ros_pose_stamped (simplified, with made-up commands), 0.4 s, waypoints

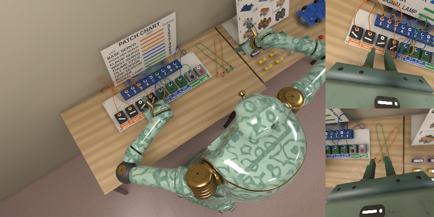R 416 -399 251, 49 4 -87, 7 -100 -1, 26. L 485 156 171, 58 0 -82, -1 -100 0, 26. Base. Camera 82 417 1412, 26 -24 -93, -64 -77 1
right_pose: {position: {x: 0.4155, y: -0.3992, z: 0.2507}, orientation: {x: -0.966, y: -0.035, z: -0.255, w: 0.012}}
right_gripper: {position: 0.0259}
left_pose: {position: {x: 0.4848, y: 0.1559, z: 0.1714}, orientation: {x: 0.953, y: -0.005, z: 0.304, w: 0.000}}
left_gripper: {position: 0.0259}
base: {forward: 0.0000, left: 0.0000, turn_left: 0.000}

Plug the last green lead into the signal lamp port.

right_pose: {position: {x: 0.4157, y: -0.3991, z: 0.2506}, orientation: {x: -0.966, y: -0.035, z: -0.254, w: 0.012}}
left_pose: {position: {x: 0.4850, y: 0.1558, z: 0.1712}, orientation: {x: 0.953, y: -0.005, z: 0.303, w: 0.000}}
base: {forward: 0.0013, left: 0.0000, turn_left: 0.171}
